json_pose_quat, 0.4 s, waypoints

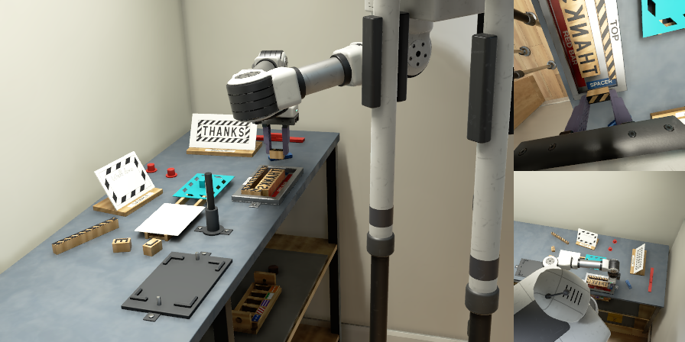R 549 134 70, -1 0 -100, 76 64 0, 35. Base. Camera -885 1020 681, 81 -46 -37, -52 -85 -6
{"arm": {"position": [0.549, 0.134, 0.070], "rotation": [0.002, -0.421, -0.907, 0.001], "gripper": 0.035}, "base": [0.000, 0.000, 0.000]}

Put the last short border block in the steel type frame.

{"arm": {"position": [0.532, 0.139, 0.055], "rotation": [0.002, -0.427, -0.904, 0.000], "gripper": 0.023}}
